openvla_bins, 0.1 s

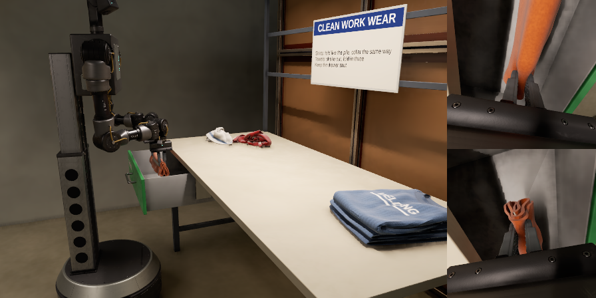R -326 79 1899, 4 97 26, -93 12 -34, 13. L -407 28 2109, 4 97 26, -93 13 -34, 13. Base. Camera 1340, -1 -97 -24

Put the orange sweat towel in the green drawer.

127 140 131 127 128 129 16 128 140 131 128 128 130 16 128 128 128
